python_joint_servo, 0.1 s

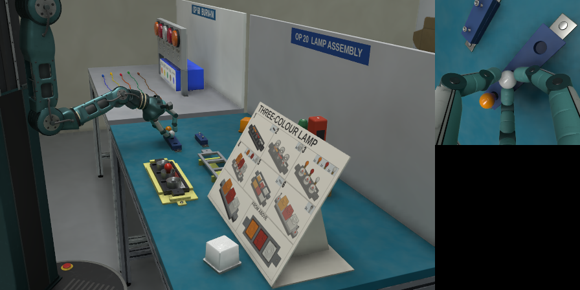R joints -57 -9 113 -26 -35 -153, 349 328 45, 40 37 -84, -63 -56 -54, 20, tips 0 -18 152, 16 9 152, -16 9 152. Torso joints 679. Base. Camera 975 -1211 608, -26 90 -35, 96 28 1
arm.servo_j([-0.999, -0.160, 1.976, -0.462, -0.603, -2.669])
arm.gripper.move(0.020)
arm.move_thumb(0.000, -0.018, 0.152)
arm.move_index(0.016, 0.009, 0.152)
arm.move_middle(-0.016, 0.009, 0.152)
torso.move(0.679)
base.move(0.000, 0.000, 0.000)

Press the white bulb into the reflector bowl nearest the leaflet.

arm.gripper.move(0.003)
arm.move_thumb(0.000, -0.008, 0.147)
arm.move_index(0.001, 0.001, 0.144)
arm.move_middle(-0.002, 0.002, 0.144)
